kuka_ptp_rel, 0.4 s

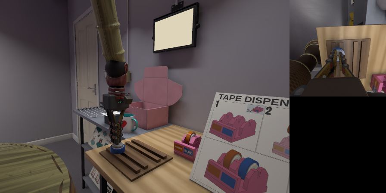R joints -33 14 40 99 0 27 -56, 438 268 70, 0 0 -100, 100 -2 0, 6. Torso joints 301. Base. Camera 131 -220 308, 68 73 -12, 73 -68 2

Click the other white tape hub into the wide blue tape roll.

PTP_REL {A1 0.04, A2 1.83, A3 0.69, A4 -1.03, A5 0.04, A6 -1.39, A7 -0.08}
GRIP(0.4)
